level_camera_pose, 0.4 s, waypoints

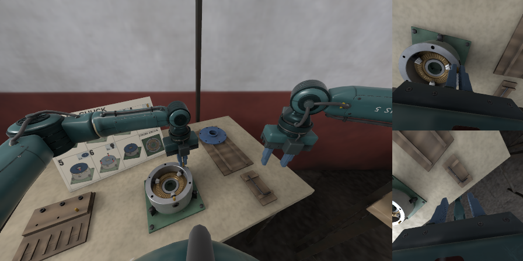R 240 321 269, 0 100 0, 99 0 -12, 46. L -51 398 333, 0 100 0, 93 0 37, 7. Base. Camera 523, 0 60 80, 100 0 0
R560580317500600500599500488046 L487600333500600500593500537007 B500500500

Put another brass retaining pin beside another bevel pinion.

L487602333500600501593500537000
